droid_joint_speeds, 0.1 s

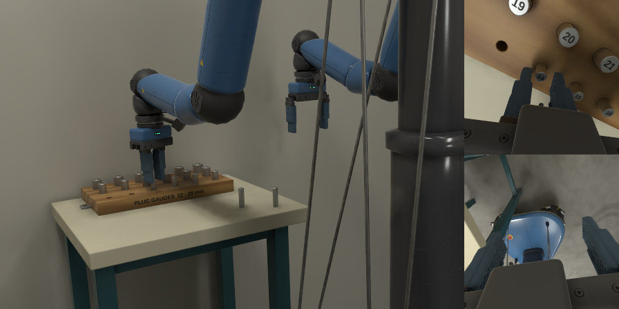R joints -4 17 96 0 -113 4, 526 -182 140, 0 0 -100, 0 -100 0, 94. L joints 7 15 85 0 -100 16, 526 269 65, 0 0 -100, 38 -92 0, 25. Torso joints 807. Base. Camera -715 649 358, 89 -42 -19, -44 -90 -5

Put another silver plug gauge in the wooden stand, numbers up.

[0.00, 0.00, 0.00, 0.00, 0.00, 0.00, 0.00, -0.18, -0.28, 0.53, 0.00, -0.24, 0.17, 0.74, 0.000, 0.000, 0.000, 0.00]
